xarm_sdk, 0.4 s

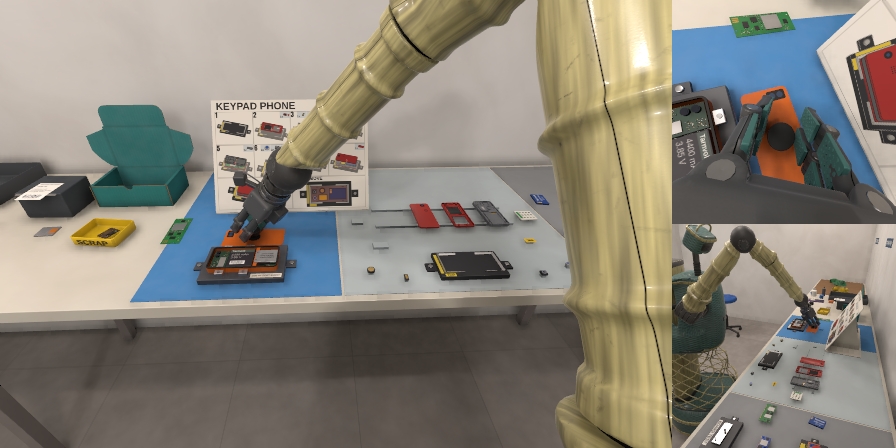R 810 -12 34, 46 41 -79, 67 -74 0, 39. Base. Camera 135 -26 470, 79 -24 -56, -29 -96 0
arm.set_servo_cartesian([810.1, -11.6, 34.2, -179.9, -38.0, 42.0])
arm.set_gripper_position(298)
base.move(0.0, 0.0, 0.0)

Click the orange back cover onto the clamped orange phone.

arm.set_servo_cartesian([810.4, -12.0, 39.0, -179.9, -38.0, 42.0])
arm.set_gripper_position(197)
